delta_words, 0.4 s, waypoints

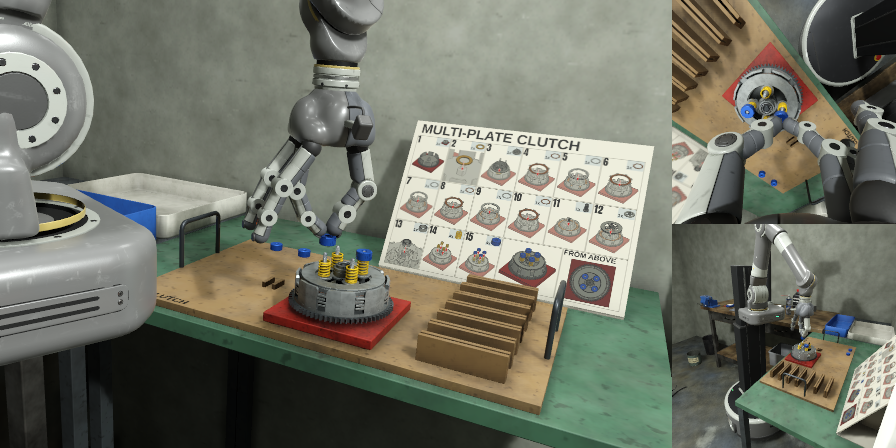R 1 205 797, 0 100 0, -94 0 -34, 0, tips 0 -14 176, 30 96 176, 0 8 178, -30 96 176. Camera 360, 2 25 97, 100 -7 0

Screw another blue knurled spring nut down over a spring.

R down 1 ccw 1t500509496i500500500m500485493r500500500
